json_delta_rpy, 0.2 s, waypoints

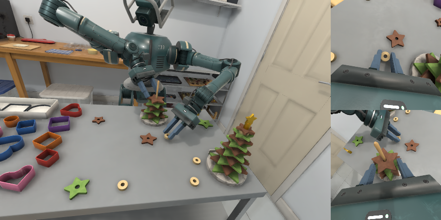R 407 1 926, 51 49 -70, 69 -73 0, 60. L 569 60 829, 29 -65 -70, -91 -41 0, 25. Base. Camera 1021 -86 1205, -84 22 -50, 17 98 15

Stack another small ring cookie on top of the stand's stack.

{"right": {"position": {"x": 11.0, "y": -27.2, "z": 18.1}, "rotation": {"roll": 0.0, "pitch": 0.0, "yaw": -1.7}, "grip": 0.53}, "left": {"position": {"x": -13.4, "y": -3.0, "z": 41.3}, "rotation": {"roll": -0.3, "pitch": -0.2, "yaw": -0.5}, "grip": 0.21}}
